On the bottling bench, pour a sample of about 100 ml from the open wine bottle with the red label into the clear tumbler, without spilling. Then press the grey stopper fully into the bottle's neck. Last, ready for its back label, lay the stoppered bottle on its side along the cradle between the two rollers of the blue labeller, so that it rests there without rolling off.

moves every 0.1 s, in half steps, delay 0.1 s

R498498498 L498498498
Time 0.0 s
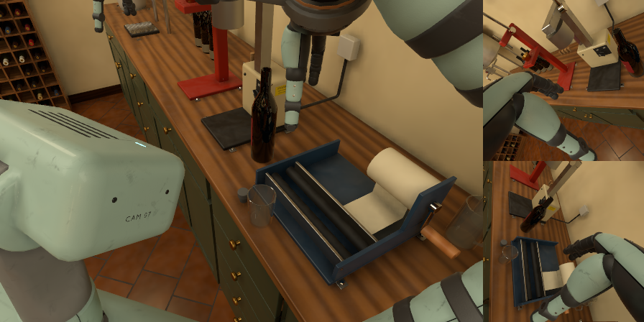C542 R515543325500600500529500596081t513490603i518589604m503590605e561542274 L443544399500600500471500404081t513510603i518411604m503411605e383548356

L502504500500498498500
L507514505501498496500
L518530515501496492500
L527546524500492488500
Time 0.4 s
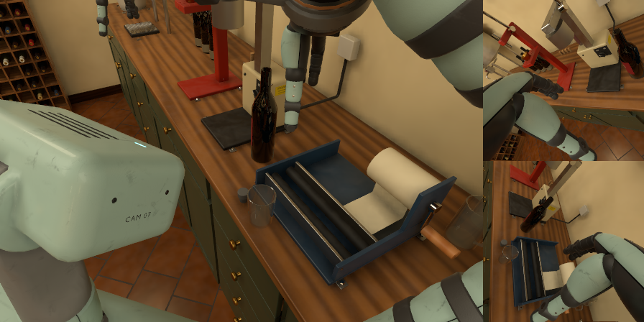C542 R515543325500600500529500596081t513490603i518589604m503590605e561542274 L445548401503600500473501404081t513510603i518411604m503411605e382550358

L534562531498490482500
L539572537499490478500
L541576540501490476500
L543578538501490474500
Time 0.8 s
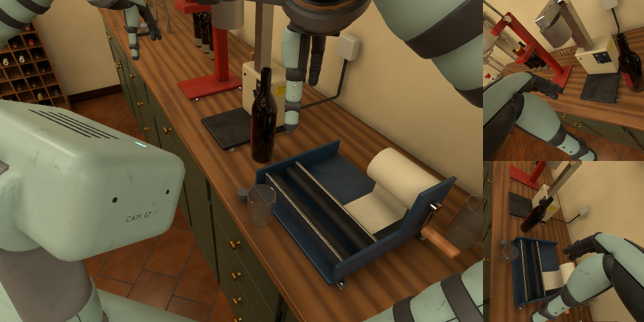C542 R515543325500600500529500596081t513490603i518589604m503590605e561542274 L453561408516599500480503402081t513510603i518411604m503410605e381557363

L543578538500492472500
L541578538498492471500
L541580538498492469500
L543580540500492468500
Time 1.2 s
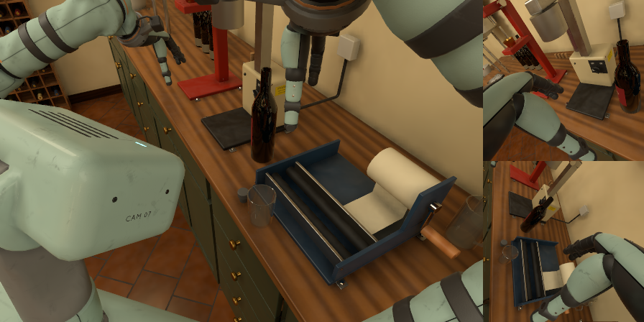C542 R515543325500600500529500596081t513490603i518589604m503590605e561542274 L463579417535594501487506401081t513510603i518411604m503410605e380568369

L543580540498494467500
L543580538498494467500
L543580540498492466500
L543580540498490466500
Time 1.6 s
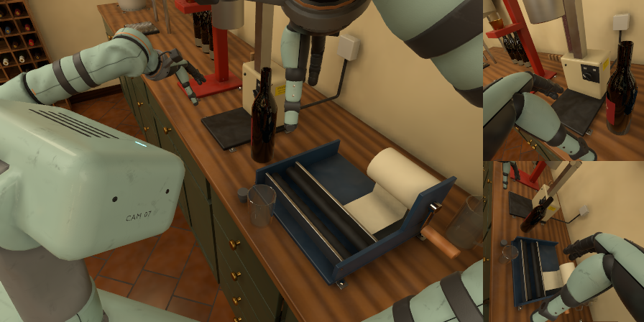C542 R515543325500600500529500596081t513490603i518589604m503590605e561542274 L474597426556583502494507400081t513510603i518411604m503410605e380582375

L543582538496490465500
L543582538496490465500
L548578537499488464500
L552576531498488466500
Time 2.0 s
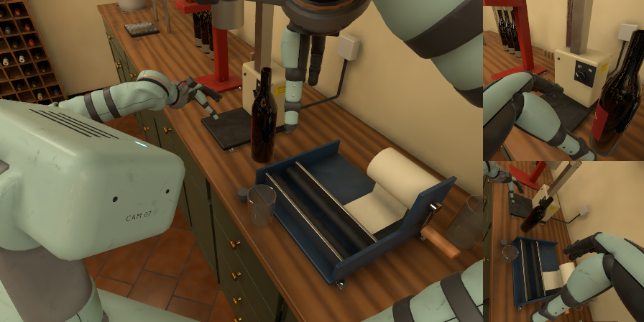C542 R515543325500600500529500596081t513490603i518589604m503590605e561542274 L484615435575566505503504400081t513510603i518411604m503410605e384597379

L555568523498488467500
L556558517498488469500
L547544512499490478500
L531528506500492484500
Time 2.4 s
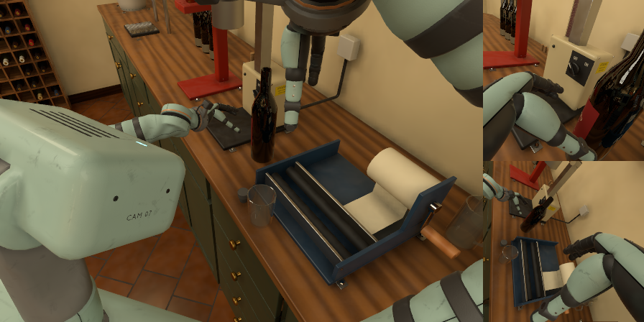C542 R515543325500600500529500596081t513490603i518589604m503590605e561542274 L498629441588546510511500401081t513510603i518411604m503410605e396618379

L518512500
L506502499
L500498498500498498500
hold
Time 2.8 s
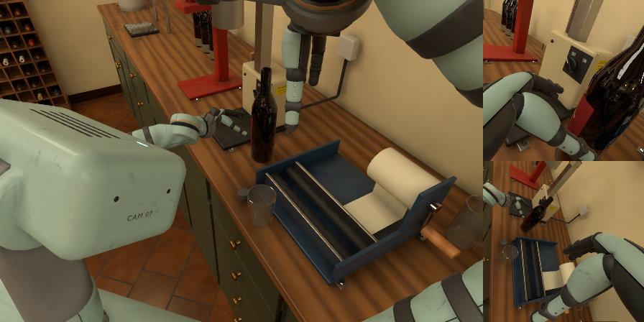C542 R515543325500600500529500596081t513490603i518589604m503590605e561542274 L500631441590543512514500401081t513510603i518411604m503410605e399621379

hold
L506500499
L518506500
L532510502
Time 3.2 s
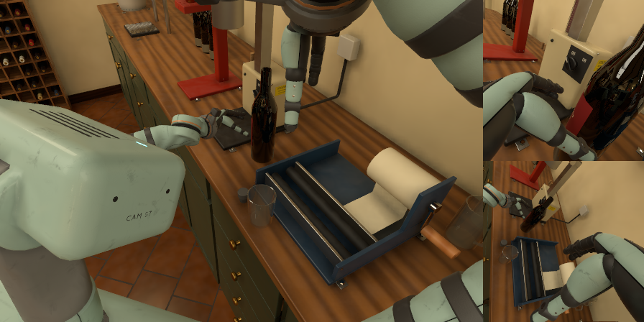C542 R515543325500600500529500596081t513490603i518589604m503590605e561542274 L502632441590542513514500401081t513510603i518411604m503410605e401622378

L544516504
L546518504
L542518501
L532514500
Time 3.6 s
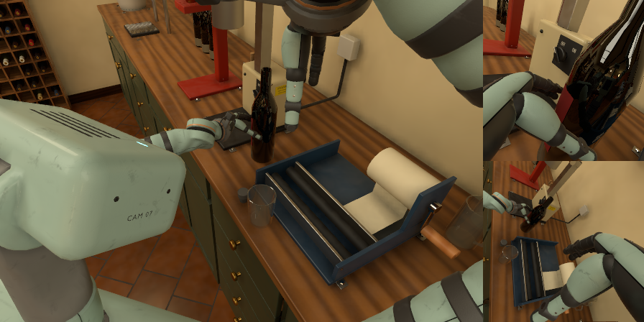C542 R515543325500600500529500596081t513490603i518589604m503590605e561542274 L512637443590542512514500401081t513510603i518411604m503410605e412623377

L522508501e531494496
L512502500
hold
hold
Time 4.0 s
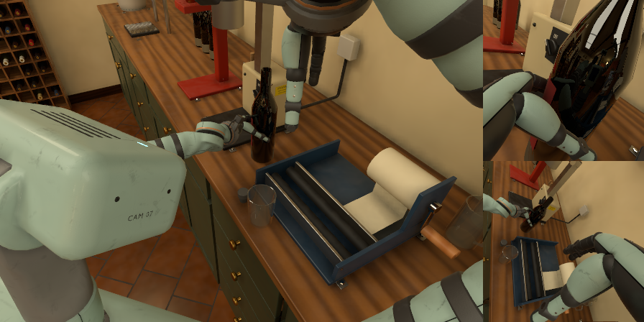C542 R515543325500600500529500596081t513490603i518589604m503590605e561542274 L516638443590542513514500401081t513510603i518410604m503410605e416623377

hold
Lt500497501m500503500
Lt500495501m500505500
Lm500505500
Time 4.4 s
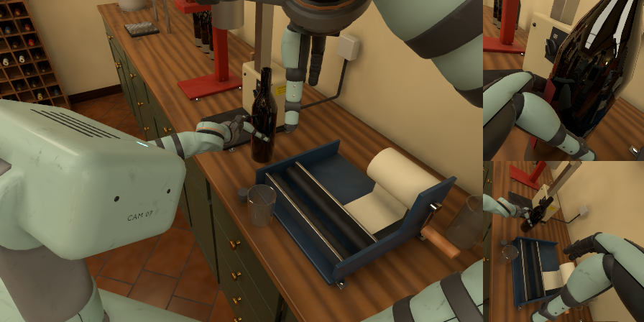C542 R515543325500600500529500596081t513490603i518589604m503590605e561542274 L516638443590542513514500401081t513509604i518410604m503412605e416623377

Lt500495500m500505500
Lt500494500m500505500
Lm500505500
Lt500494500m500505500
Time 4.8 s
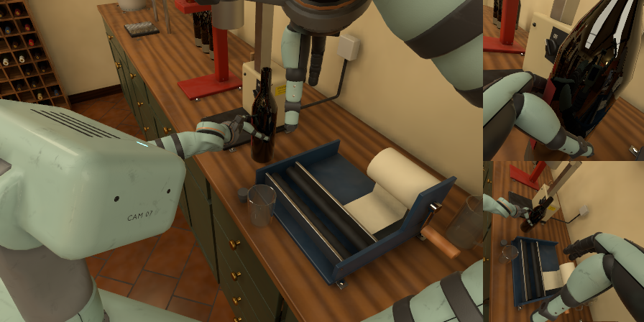C542 R515543325500600500529500596081t513490603i518589604m503590605e561542274 L516638443590542513514500401076t513502604i518410604m504418605e416623377

Lt500494500m500501500
Lt500494500m500499500
Lt500493500i500505502m500503500
Lt500482500i500513504m500508500
Lt501471497i499521505m500513500
Lt502468496i499521504
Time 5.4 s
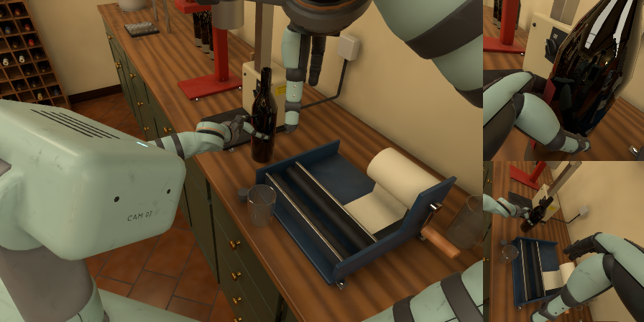C542 R515543325500600500529500596081t513490603i518589604m503590605e561542274 L516638443590542513514500401070t513497604i518411604m504419605e416623377

Lm500511499
Lt502467495i500516503
hold
hold
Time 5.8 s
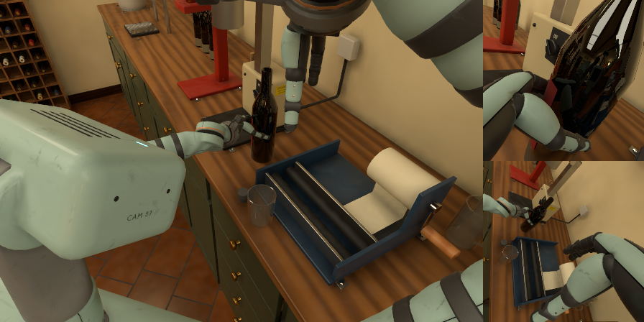C542 R515543325500600500529500596081t513490603i518589604m503590605e561542274 L516638443590542513514500401066t513497605i517416606m504421605e416623377

hold
L498496498
L498488498
L499476496502500500500
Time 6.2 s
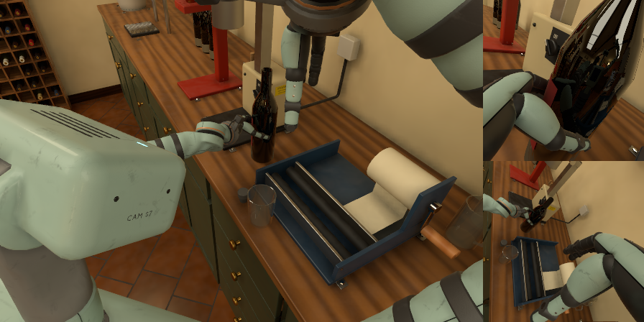C542 R515543325500600500529500596081t513490603i518589604m503590605e561542274 L515638443590542513514500401067t513497605i518415606m504421605e416623377

R499496496 L495460491504498503500
L486450482507496505500
L476450467513494508500t508468496
L468458455519490511500
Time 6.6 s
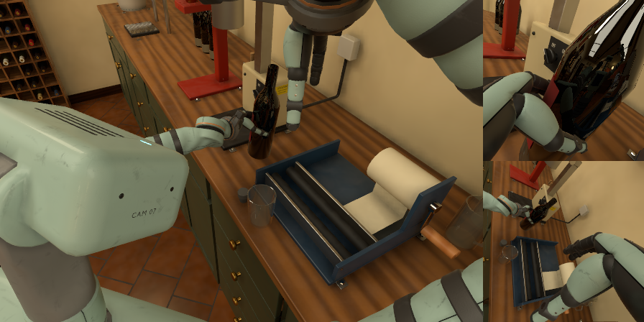C542 R515543325500600500529500596081t513490603i518589604m503590605e561542273 L514631441588544516516504401067t509497604i517415606m503420605e412621378

L462470449522486513500
L459478444526484516500e470518498
L459484446528484516500e472518496
L458488450528486516500e476522495
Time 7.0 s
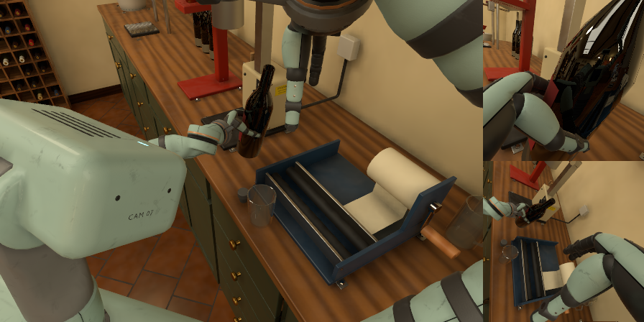C542 R515543325500600500529500596081t513490603i518589604m503590605e561542273 L506627431580549534525523406067t511497605i517415606m503421605e405626377

L457496458530486516500t506467495i499514502e479524493
L458502466530486514500e479524491
L457506472530486514500e479524491
L455508476530486514500e477524491
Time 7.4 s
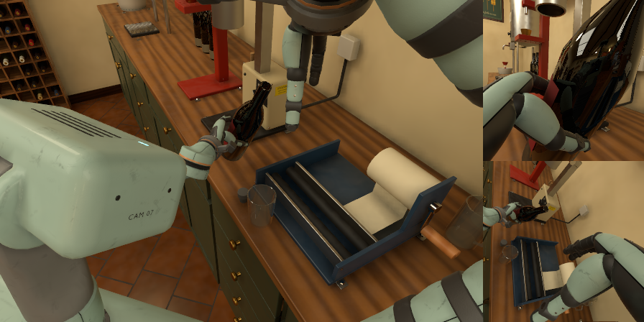C542 R515543325500600500529500596081t513490603i518589604m503590605e561542273 L498627424571548551531543415066t513497605i516417606m503421605e401630376

L456510478532488514500
L460512481533488512500e480532483
L464516483533488512500t502467495i501510502e484540480
L470522486533488512500e486530484
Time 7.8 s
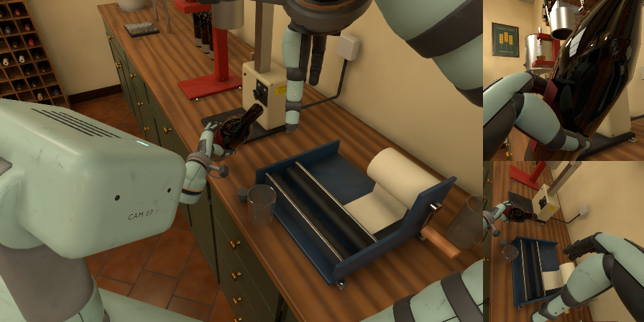C542 R515543325500600500529500596081t513490603i518589604m503590605e561542273 L488630420561541567533564431065t514497605i516418606m503422605e395636373

L477528493533490512500
L482528498535492513500
L484528498534494515500
L486528496532494516500
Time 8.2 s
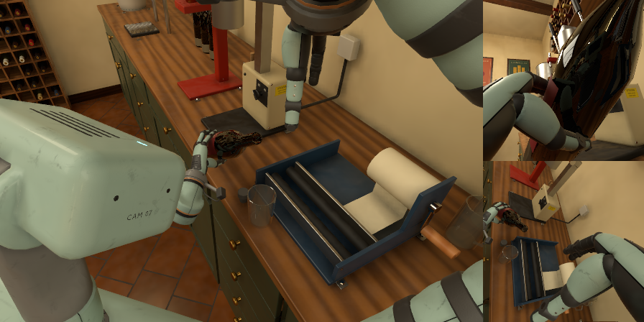C542 R515543325500600500529500596081t513490603i518589604m503590605e561542273 L482637419551526582529584455066t514497605i516417606m503422605e392642370

L490520497530496516500
L492512497530498518500
L494506497528500518500t500467495i501510502m501510500
L498502498522500517500e503486508
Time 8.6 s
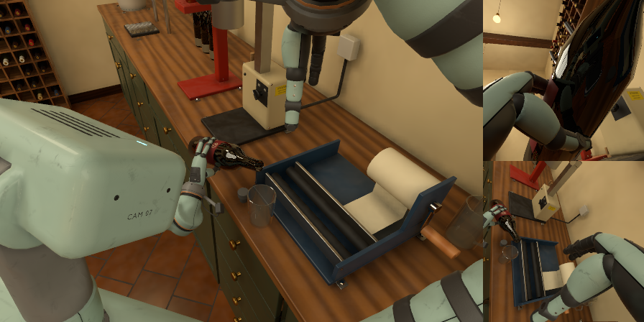C542 R515543325500600500529500596081t513490603i518589604m503590605e561542273 L480642419547513587518595476066t514498605i516417606m503422605e392642370

L498498498515500512500
L498496498509500507500
L498494498505500505500
hold
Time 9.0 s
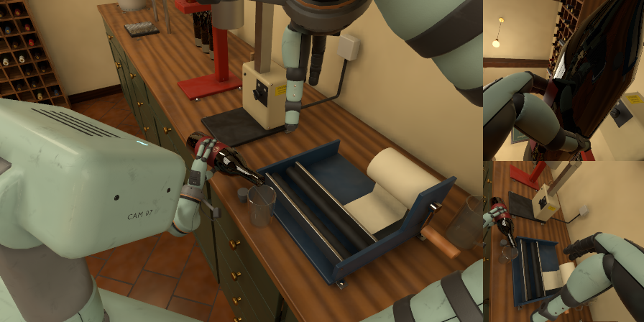C542 R515543325500600500529500596081t513490603i518589604m503590605e561542273 L480643419546508589511598485066t513498605i517417606m503422605e392641370

hold
hold
hold
L499494496
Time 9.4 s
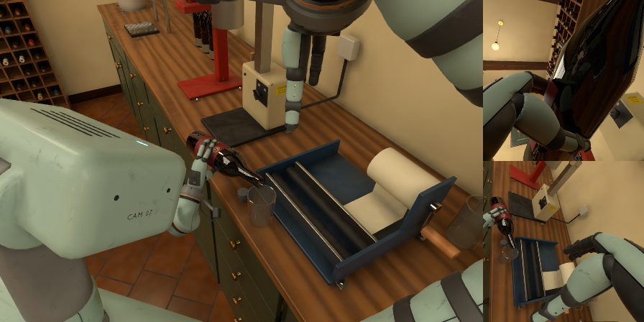C542 R515543325500600500529500596081t513490603i518589604m503590605e561542273 L480643419546508589510599486066t513498605i517417606m503422605e392641371

L499490494
hold
hold
hold
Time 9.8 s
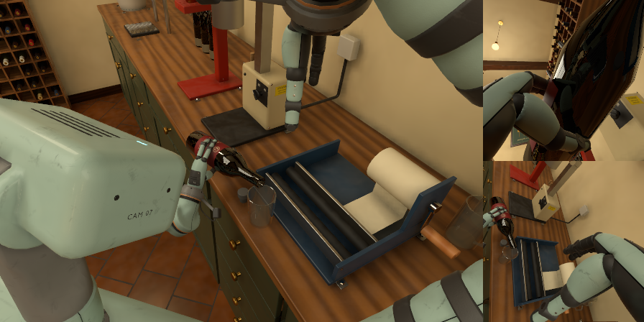C542 R515543325500600500529500596081t513490603i518589604m503590605e561542273 L480642419546508589510598486066t513498605i517417606m503422605e392641371

L496490499504502503500
L494484501507502505500
L492476503511502508500
L494470503513502508500
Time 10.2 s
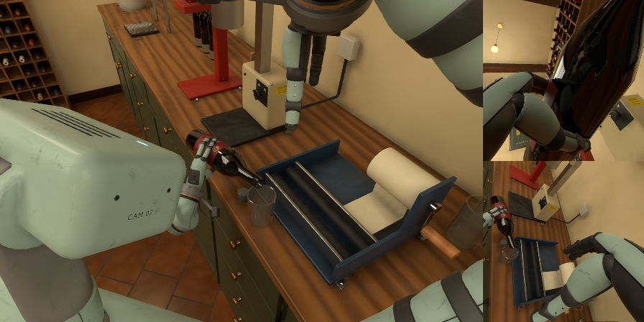C542 R515543325500600500529500596081t513490603i518589604m503590605e561542273 L480641419546506588508599488066t513498605i517417606m503422605e391639371

L496468501513502508500i501509502
L498474498511502509500t502464494i500519502m500513499e498474512
L499478496509500507500
L498482498506500503500
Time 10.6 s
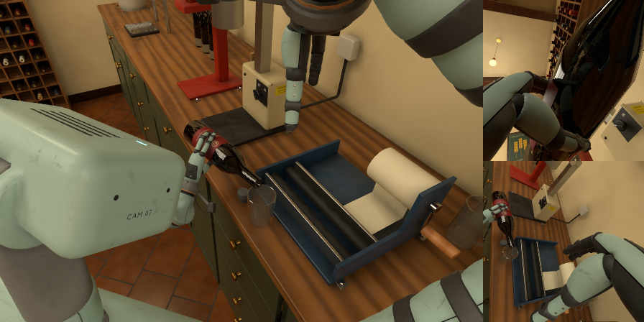C542 R515543325500600500529500596081t513490603i518589604m503590605e561542273 L479636420547501588501600498065t512498604i518419606m503422606e389633374

hold
L501492496502500500500
hold
L498492498
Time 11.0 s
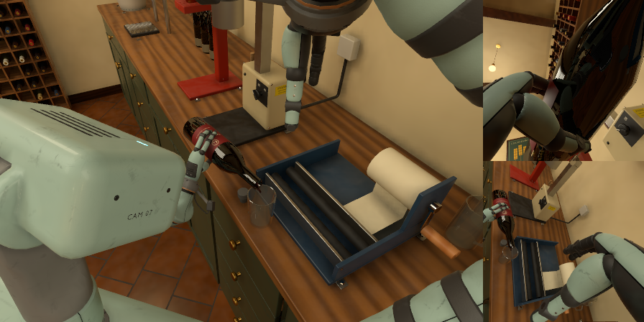C542 R515543325500600500529500596081t513490603i518589604m503590605e561542273 L479635420547500588500600500065t512499604i518421607m503423606e389633374

hold
hold
hold
hold
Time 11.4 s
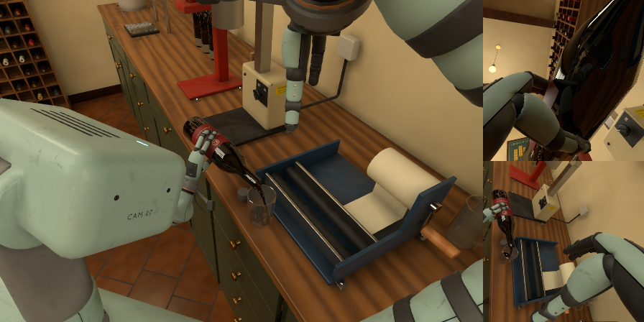C542 R515543325500600500529500596081t513490603i518589604m503590605e561542273 L479635420547500588500600500065t512499604i518421607m503423606e389633374

hold
hold
hold
hold
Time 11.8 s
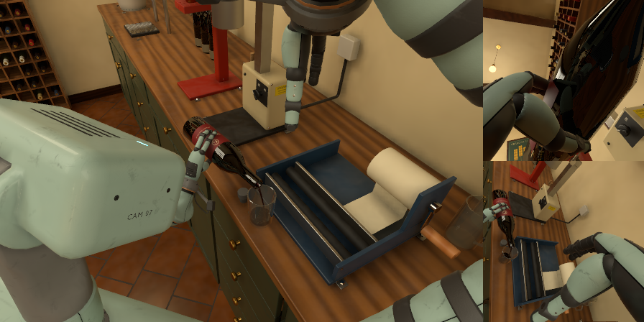C542 R515543325500600500529500596081t513490603i518589604m503590605e561542273 L479635420547500588500600500065t512499604i518421607m503423606e389633374

L499490496502500502500
L499484496503500504500
L501482496505500505500
L499484496506500503500
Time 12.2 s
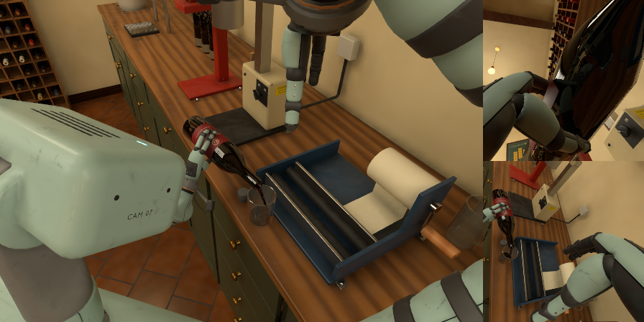C542 R515543325500600500529500596081t513490603i518589604m503590605e561542273 L479634420547500588498600501065t512499604i518421607m503423606e388632374

L498488498
hold
hold
hold
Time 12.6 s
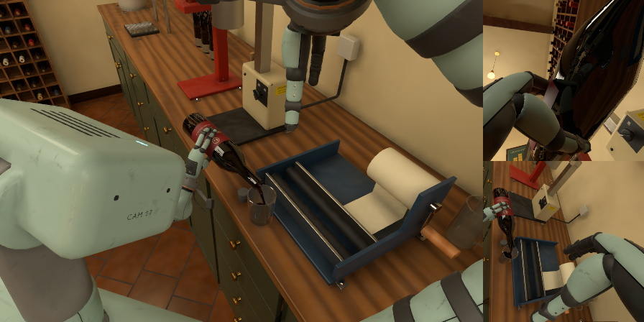C542 R515543325500600500529500596081t513490603i518589604m503590605e561542273 L479632420547498588497600504065t512499604i518421607m503423606e388631374

hold
hold
hold
hold
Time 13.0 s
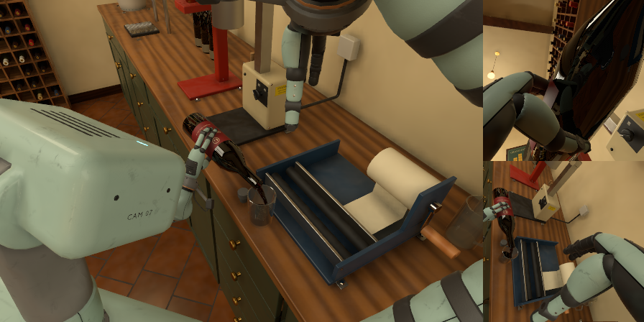C542 R515543325500600500529500596081t513490603i518589604m503590605e561542273 L479632420547498588497600504065t512499604i518421607m503423606e388631375

hold
hold
hold
L498498498498500498500
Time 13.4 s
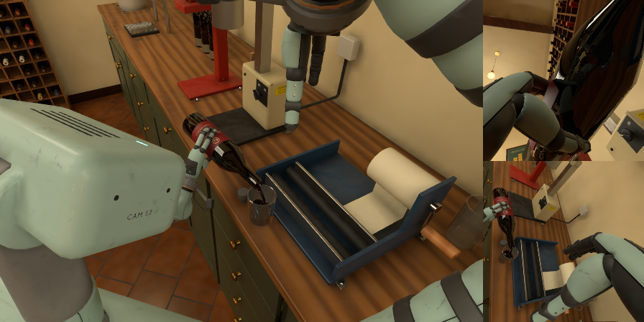C542 R515543325500600500529500596081t513490603i518589604m503590605e561542273 L479632420547498588497600504065t512499604i518421607m503423606e388631374

L498502498496500497500
L498506498495500495500
L498504498495500495500
L498500498
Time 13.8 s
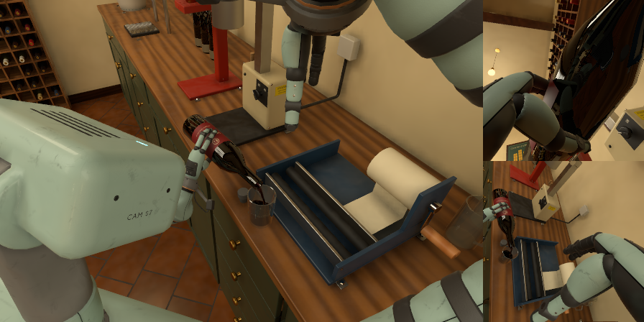C542 R515543325500600500529500596081t513490603i518589604m503590605e561542273 L479634420547500588499600501065t512499604i518421607m503423606e389633374

L499496496
hold
hold
hold
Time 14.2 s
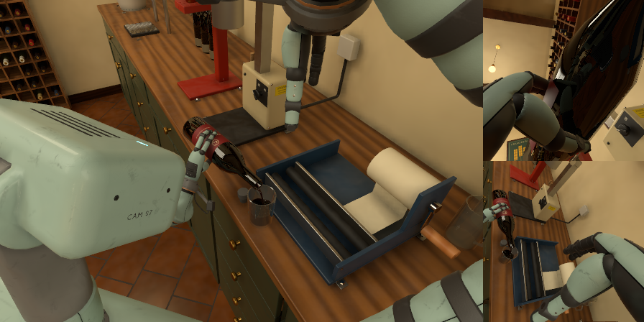C542 R515543325500600500529500596081t513490603i518589604m503590605e561542273 L479635420547500588500600500065t512499604i518421607m503423606e388633374

hold
hold
hold
hold
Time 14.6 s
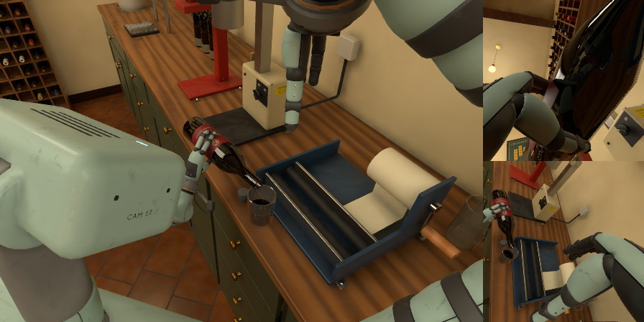C542 R515543325500600500529500596081t513490603i518589604m503590605e561542273 L479635420547500588500600500065t512499604i518421607m503423606e389633374

hold
hold
hold
L498502498496500497500
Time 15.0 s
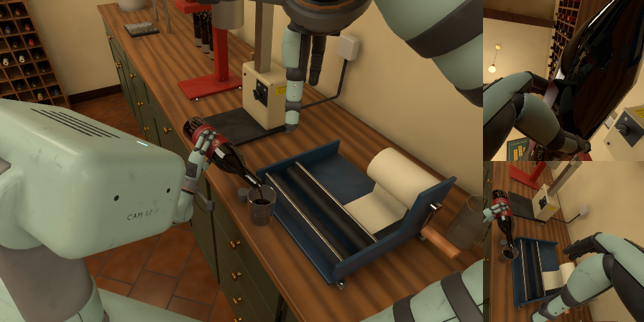C542 R515543325500600500529500596081t513490603i518589604m503590605e561542273 L479635420547500588500600500065t512499604i518421607m503423606e389633374

L498510498491500493500
L498520498487500488500e511520493
L498526498485500488500e511522491
L501520496485500490500e509522491
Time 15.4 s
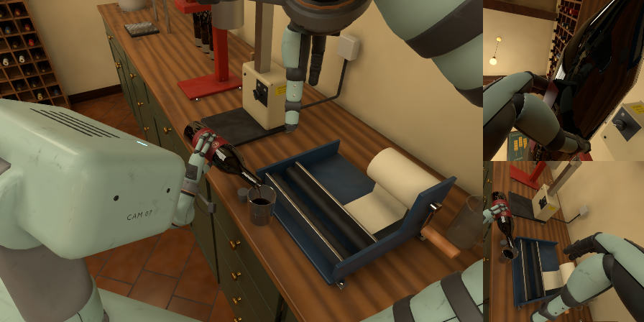C542 R515543325500600500529500596081t513490603i518589604m503590605e561542273 L479639420548504588506600493065t512499604i518421607m503423606e390637372

L499512494489500492500e507516493
L499504496495500495500
hold
hold
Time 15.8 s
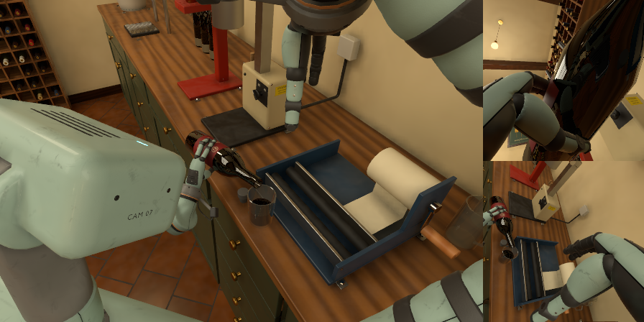C542 R515543325500600500529500596081t513490603i518589604m503590605e561542273 L479643420548507587511598486065t512499604i518421607m503423606e391640371

hold
hold
hold
hold
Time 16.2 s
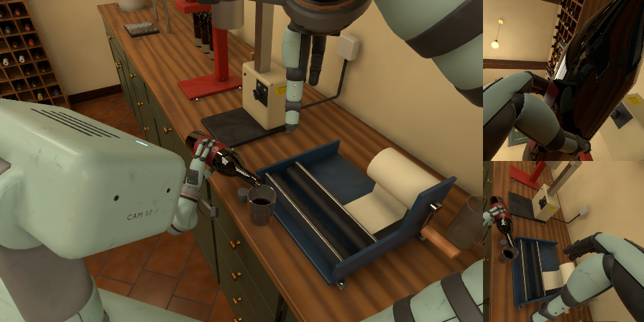C542 R515543325500600500529500596081t513490603i518589604m503590605e561542273 L479643420548507587511598486065t512499604i518421607m503423606e391640371

hold
hold
hold
hold
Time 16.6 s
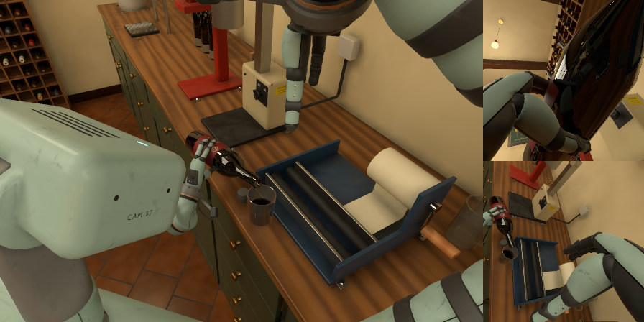C542 R515543325500600500529500596081t513490603i518589604m503590605e561542273 L479643420548507587511598486065t512499604i518421607m503423606e391640371

hold
hold
hold
hold
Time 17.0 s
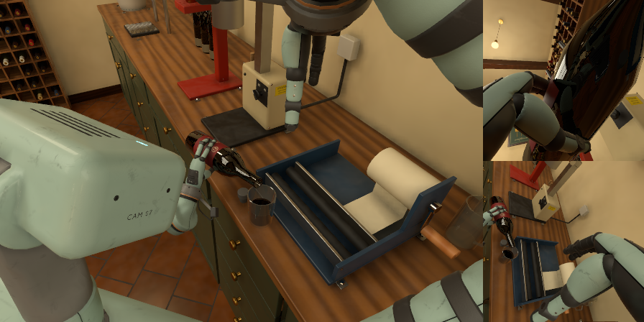C542 R515543325500600500529500596081t513490603i518589604m503590605e561542273 L479643420548507587511598486065t512499604i518421607m503423606e391640371

hold
hold
hold
hold
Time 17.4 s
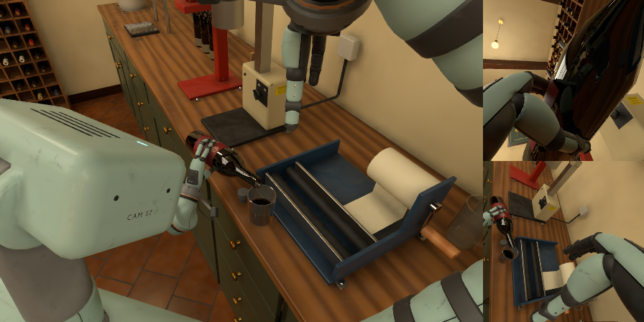C542 R515543325500600500529500596081t513490603i518589604m503590605e561542273 L479643420548507587511598486065t512499604i518421607m503423606e391640371

hold
hold
hold
L501492494498500498500
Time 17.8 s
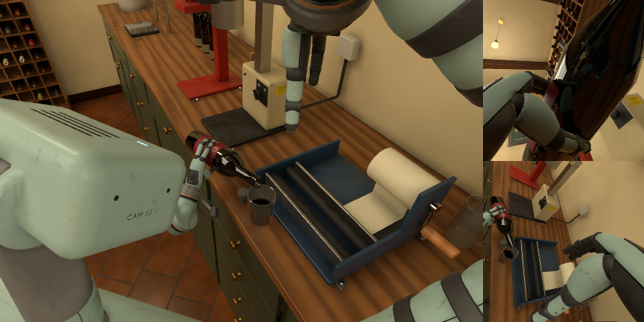C542 R515543325500600500529500596081t513490603i518589604m503590605e561542273 L479643420548507587511598486065t512499604i518421607m503423606e391640371

L501490492495500495500
L503488492489500491500
L503488492482500485500
L501484494476500483500
